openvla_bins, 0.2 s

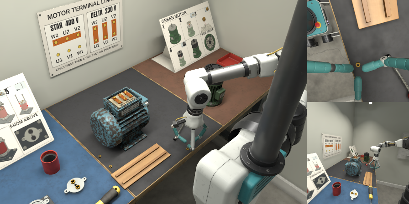R 143 188 1232, -5 76 65, 2 -65 76, 19, tips 0 -16 167, 14 8 168, -14 8 167. Base. Camera 947, 5 -76 -65

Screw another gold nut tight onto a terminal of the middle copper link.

128 130 130 128 127 127 28 128 128 128 128 128 128 128 128 128 128 128 128
